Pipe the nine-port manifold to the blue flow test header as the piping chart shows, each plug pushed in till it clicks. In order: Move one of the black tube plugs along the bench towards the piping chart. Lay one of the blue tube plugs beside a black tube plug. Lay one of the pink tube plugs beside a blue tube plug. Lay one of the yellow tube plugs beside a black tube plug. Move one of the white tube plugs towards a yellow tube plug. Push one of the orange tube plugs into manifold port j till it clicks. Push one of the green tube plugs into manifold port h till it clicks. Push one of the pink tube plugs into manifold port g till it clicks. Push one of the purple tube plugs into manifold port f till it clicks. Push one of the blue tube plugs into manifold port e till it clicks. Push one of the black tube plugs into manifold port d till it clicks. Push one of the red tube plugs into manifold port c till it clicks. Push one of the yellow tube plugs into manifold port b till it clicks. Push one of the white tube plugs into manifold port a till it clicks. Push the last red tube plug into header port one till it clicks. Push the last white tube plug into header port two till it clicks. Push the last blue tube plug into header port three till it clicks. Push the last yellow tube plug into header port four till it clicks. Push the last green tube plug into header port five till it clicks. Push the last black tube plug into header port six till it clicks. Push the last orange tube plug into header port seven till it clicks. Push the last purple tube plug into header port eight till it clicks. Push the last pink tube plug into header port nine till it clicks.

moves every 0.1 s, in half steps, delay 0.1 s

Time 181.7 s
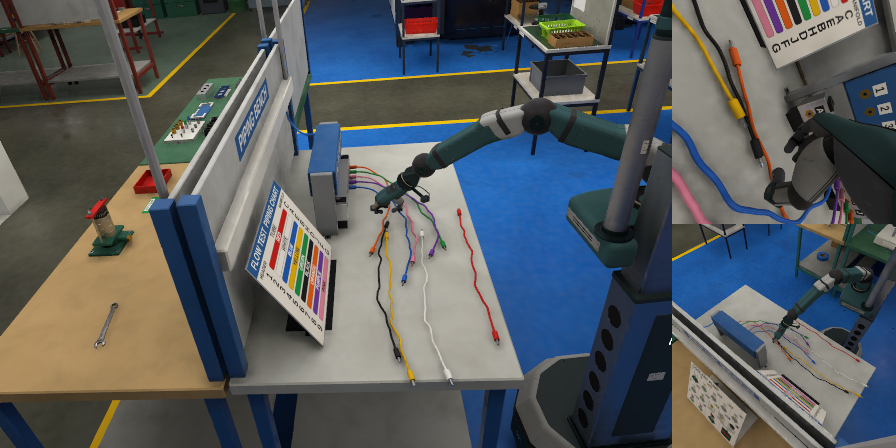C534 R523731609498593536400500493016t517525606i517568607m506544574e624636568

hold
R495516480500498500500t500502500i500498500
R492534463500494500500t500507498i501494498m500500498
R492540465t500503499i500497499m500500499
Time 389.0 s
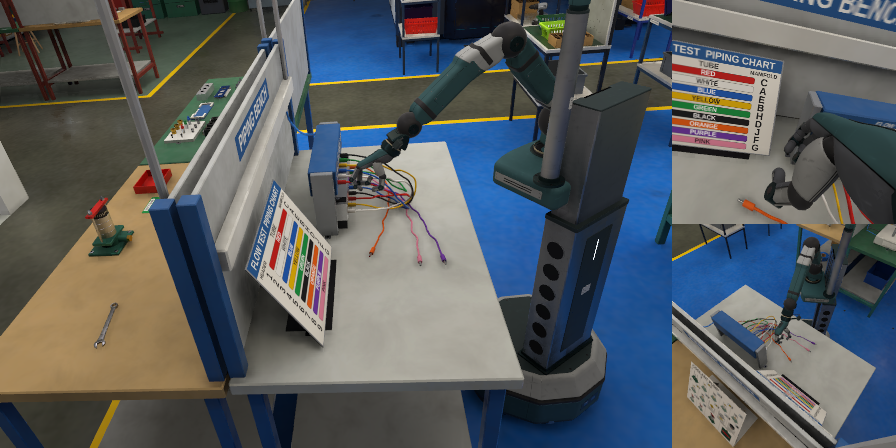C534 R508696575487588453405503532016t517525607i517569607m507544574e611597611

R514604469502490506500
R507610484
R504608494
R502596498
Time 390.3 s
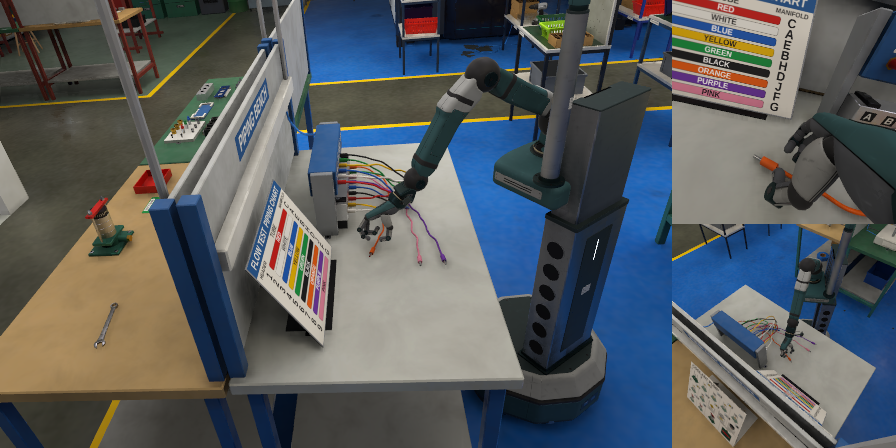C534 R510733570487588453404500528016t517525607i517568607m507544574e594617604

R489530481500498500500t500503499i500498499m499500500
R491530489t501508498i501493498m500500498
R496526496t500499501i500499501m500500501
R500520498t500504499i501495499m500500499
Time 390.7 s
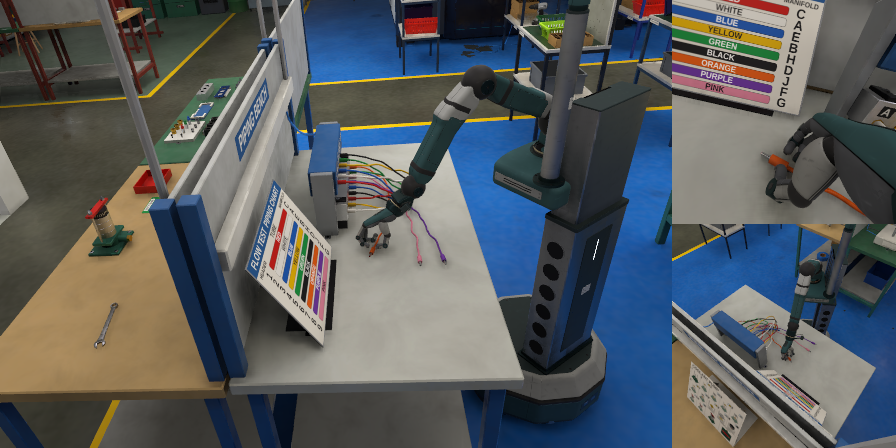C534 R508739567488588453403500526006t518532605i518563606m506544572e591623602

R500512500500500502500t500496502i500503502m500500502
R500508500t500497501
hold
Rt499497501i499502501
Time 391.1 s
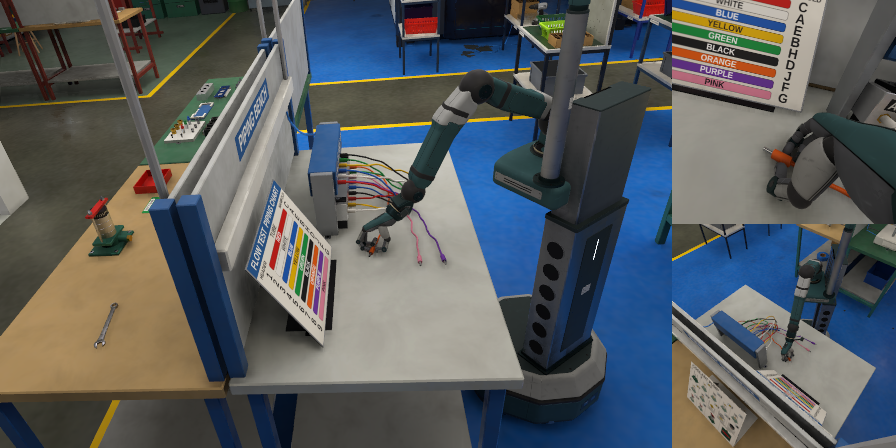C534 R507741567487587453403499526008t518531605i518564607m506543574e590624602

hold
Rt499497502
Rt500501502i500498501
Rt499503501i500496501
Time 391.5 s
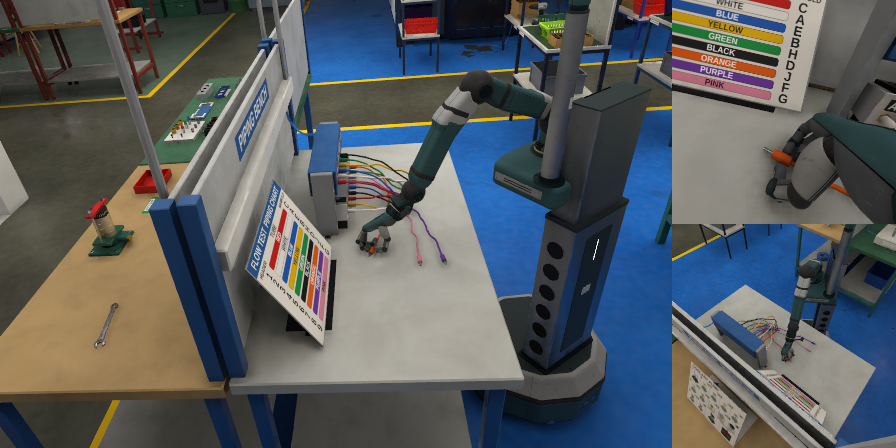C534 R507741567487587453403499526009t518530606i518564607m506543574e590624602

Rt500504500i501495500
Ri501495500
Rt500503500i501495500
Rt499499500i499500500
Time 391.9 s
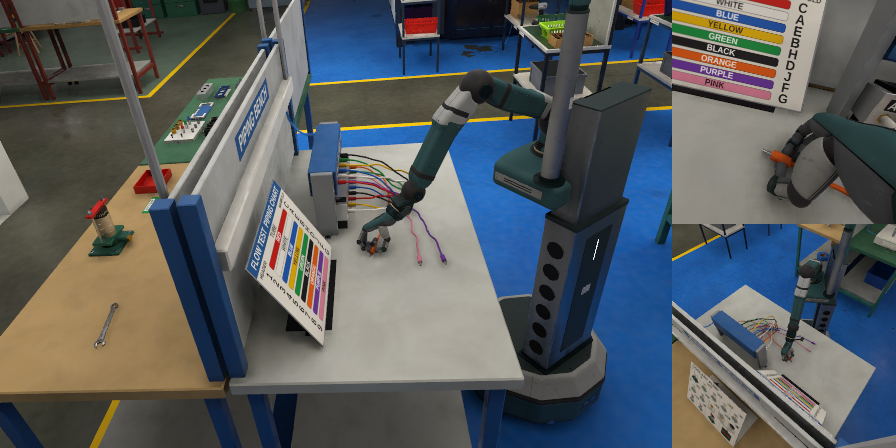C534 R507741567487587453403499526004t518533606i519559608m506543574e590624602

Rt499501499i500497498m500500499
Rt500505498i501494497m500500497
Rt500507497i501493497
Ri501493497m500500497
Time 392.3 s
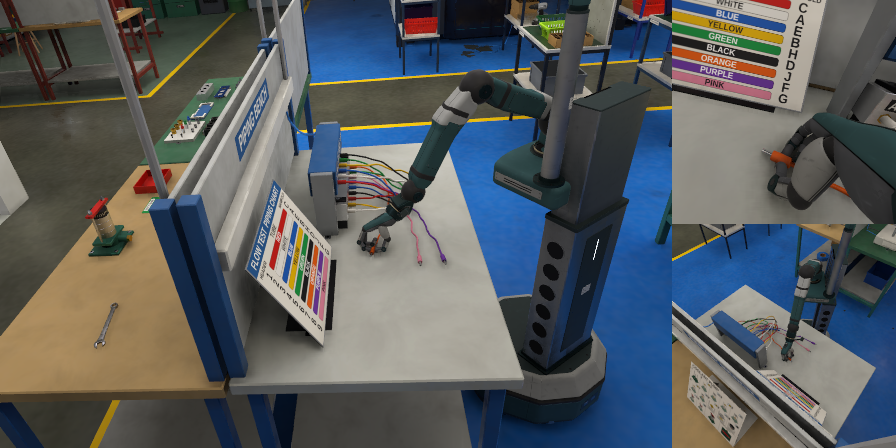C534 R507741567487587453403499526002t518533606i519558607m506544572e590624602

R502502502m500500497
Rm500500497
Rm500500497
R500502500
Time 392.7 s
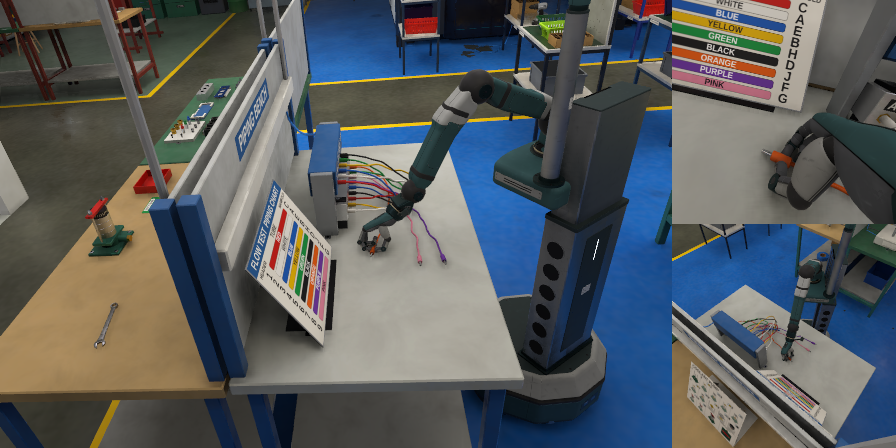C534 R508741567487587453403499526001t518534606i518558607m507544568e590624602

Rm500500497
R500500500t500507497i501492497m500500497
R504484500t501513493i503487493
R510460499t502517491i504483490m500501498
R510430499t502513493i503487492m500501498
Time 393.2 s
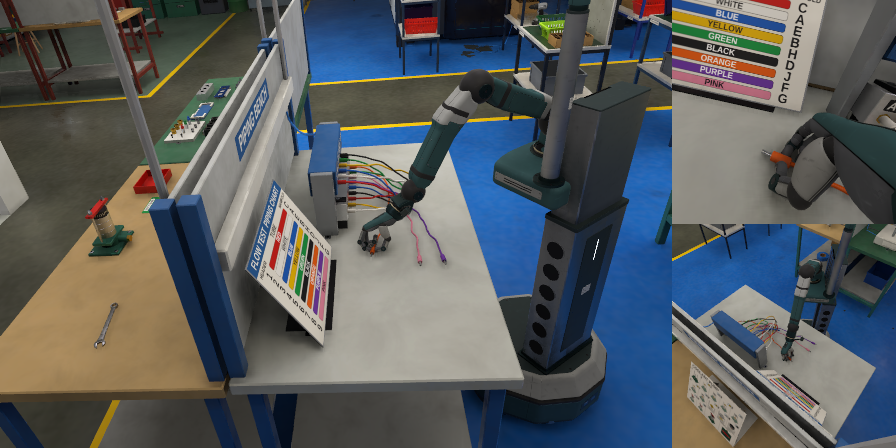C534 R508739567487587453403500526001t518534606i518557607m507544565e592621602

R504404500t501509496i502491495m500501498
R500392500t501508496i502492495
R500386500t501510495i502490494
R502386502500500498500t500508496i501492495
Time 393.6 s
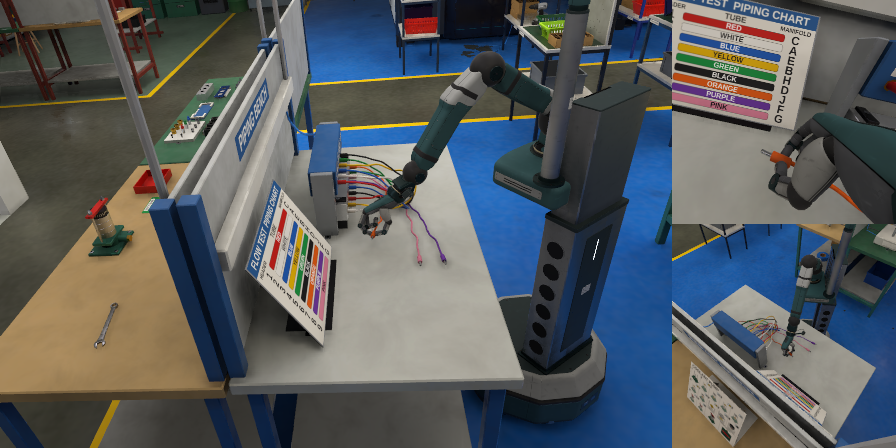C534 R509719567487587453403499526002t518534606i519557608m507545563e601608605

R501386510500502498500t501510495i502490494
R500392528496510494500
R499400546495516490500t501509496i502491495
R500420566493522488500t502511494i501489493
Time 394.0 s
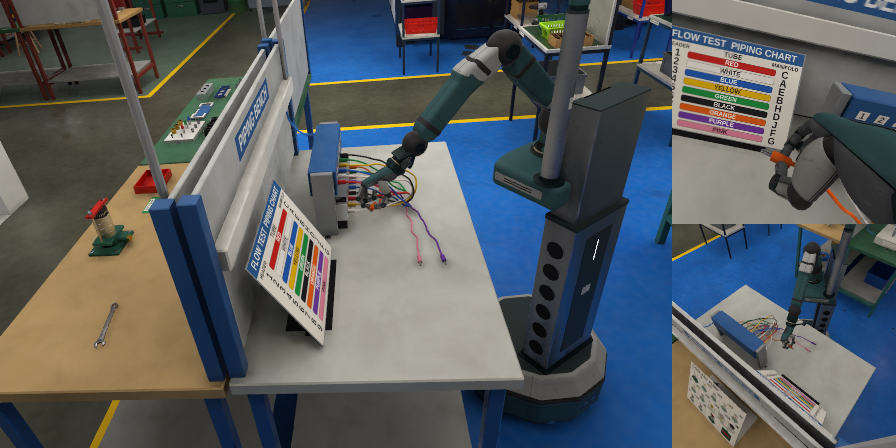C534 R509696571487587452405503531002t518534606i520557608m507545562e612597611

R498440584491528485500t502513493i501487492
R496464594489532483500t502515492i502486491
R496482598489534483500t502517490i502484489
R495496600489534485500t503519489i504483488
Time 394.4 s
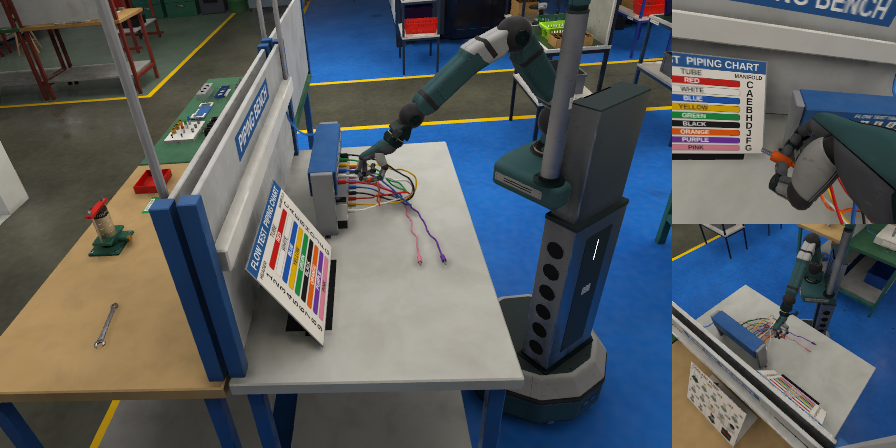C534 R509685588486585449414515549001t518535606i519557607m507545562e617592617

R493500600489534485500
R491502600489534485500t502518490i503483489
R491502600489534485500t502516491i503485490
R491502600489534487500t501512494i502488493m500501499
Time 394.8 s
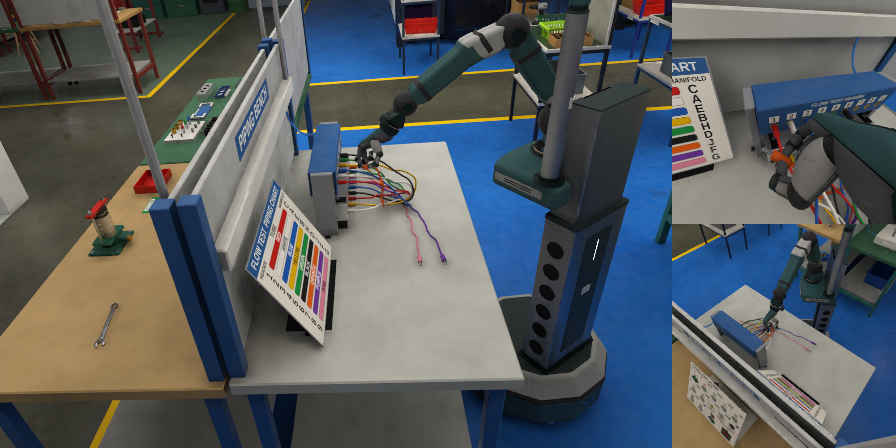C534 R507685605482582446429527565001t518535606i519557607m507545562e617592622

R491504600489534487500t501508496i501492495
R495504600489534487500
R500502598489534487500
R504500596491534487500t502508496m500499501
